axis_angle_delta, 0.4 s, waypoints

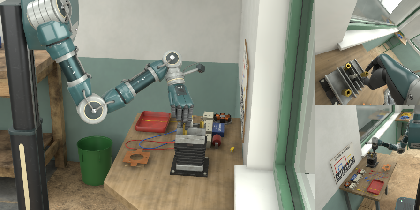R 513 -169 182, 0 1 -100, 31 -95 -1, 9, tips 15 30 124, 15 64 125, 6 43 74, -10 40 66, -21 39 59. Base. Camera 474 -1678 829, -3 93 -36, 100 4 0

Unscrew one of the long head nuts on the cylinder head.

position: -0.1 0.0 0.0; rotation: -0.72 0.68 -0.17 0.4; gripper: 0.5; thumb: -0.1 0.3 0.0; index: 0.0 -0.3 0.0; middle: 0.0 0.0 0.0; ring: 0.0 0.0 0.0; little: 0.0 0.0 -0.1
base: -0.1 0.0 0.0
